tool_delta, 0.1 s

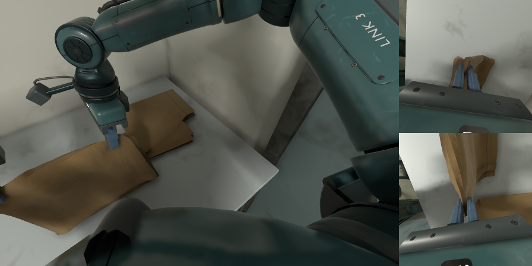R -201 313 251, -14 98 -12, -64 0 77, 9. L -369 309 123, -18 97 -14, -63 -1 78, 8. Base. Head -20 49. Camera 1320, 0 75 66, 100 0 0

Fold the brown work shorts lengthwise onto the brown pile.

R504502475500500501498 L505502476500500500498 B500500500 E500499
